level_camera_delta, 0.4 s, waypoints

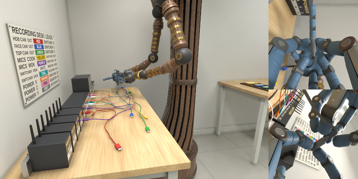R -187 271 1526, -8 -7 -99, -13 -99 8, 7, tips 0 -13 162, 116 0 177, -1 14 162, -116 0 176. L -147 264 1516, -81 14 57, -49 -70 -52, 32, tips 0 25 179, 26 0 179, 0 -26 179, -25 0 179. Base. Camera 436, -1 25 97, 100 3 0

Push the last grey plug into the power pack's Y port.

R501500500500500500493t500505496i500500500m501491494r500500500 L486502510500500500499t500501500i501500500m500501500r500500500 B500500500
